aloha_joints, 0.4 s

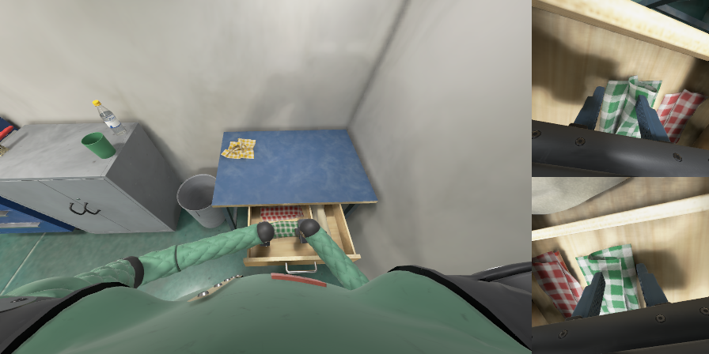R joints -18 24 -24 113 6 -74 -60, 437 -207 701, 25 0 -97, -97 -2 -25, 44. L joints 18 28 -76 107 10 -81 -13, 433 -11 701, 25 0 -97, 97 2 25, 44. Torso joints 905. Base. Camera 129 -5 1655, 58 -3 -81, -5 -100 0
[0.307, 0.482, -1.326, 1.866, 0.168, -1.407, -0.225, 0.40, -0.312, 0.422, -0.419, 1.980, 0.103, -1.292, -1.042, 0.40, 0.905, 0.000, 0.000, 0.000]

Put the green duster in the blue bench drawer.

[0.311, 0.495, -1.327, 1.946, 0.137, -1.471, -0.211, 0.37, -0.334, 0.439, -0.413, 2.063, 0.086, -1.319, -1.023, 0.38, 0.905, 0.000, 0.000, 0.000]
